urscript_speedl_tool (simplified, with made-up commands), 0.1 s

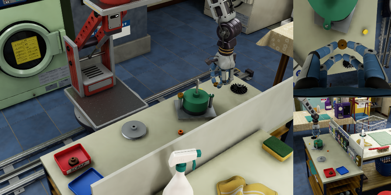R 325 805 1148, 1 100 0, -38 0 92, 21, tips 18 -17 147, 18 19 147, -18 8 144, -18 -8 144. Base. Camera 911, 0 61 79, 100 0 0

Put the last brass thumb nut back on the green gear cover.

speedl(in_tool([0.082, -0.066, 0.005, 0.00, -0.01, -0.23]), a=5)
rq_move(243)
set_thumb([0.000, 0.000, 0.000])
set_index([0.000, 0.000, 0.000])
set_middle([0.000, 0.000, 0.000])
set_ring([0.000, 0.000, 0.000])
set_base([0.000, 0.000, 0.00])
